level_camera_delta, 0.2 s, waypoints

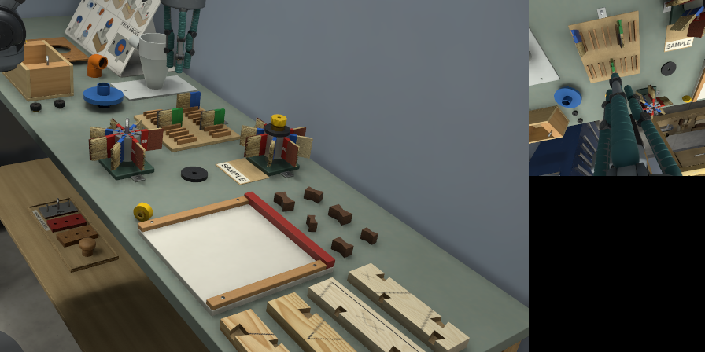R -138 511 1456, 0 100 -2, 93 0 -37, 30. Base. Camera 685, 6 47 88, 99 -12 0

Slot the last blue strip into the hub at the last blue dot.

R512515566501533499500 B500500500
